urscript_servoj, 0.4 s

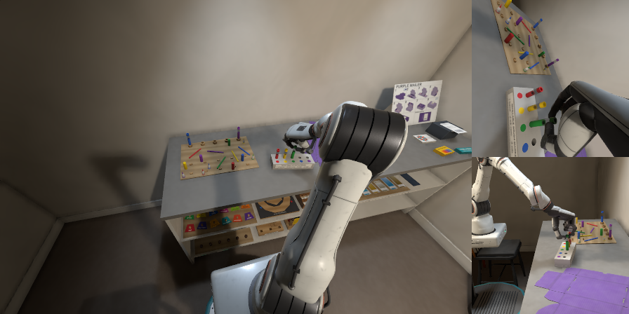R joints 41 23 100 42 44 -127, 625 -343 913, 19 -29 -94, 87 50 2, 2, tips 24 49 154, 26 80 156, 9 63 89, -14 60 80, -31 60 72. Torso joints 448. Base. Camera 21 135 1520, 70 -17 -69, -24 -97 0
servoj([0.7103, 0.3960, 1.7420, 0.7306, 0.7689, -2.2102])
rq_move(252)
set_thumb([0.024, 0.049, 0.154])
set_index([0.026, 0.080, 0.156])
set_middle([0.009, 0.063, 0.089])
set_ring([-0.014, 0.060, 0.080])
set_little([-0.031, 0.060, 0.072])
set_torso([0.448])
set_base([0.000, 0.000, 0.0000])

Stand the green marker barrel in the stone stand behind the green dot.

servoj([0.7107, 0.4258, 1.7581, 0.7879, 0.7382, -2.2630])
rq_move(254)
set_thumb([0.025, 0.054, 0.152])
set_index([0.027, 0.075, 0.154])
set_ring([-0.015, 0.061, 0.079])
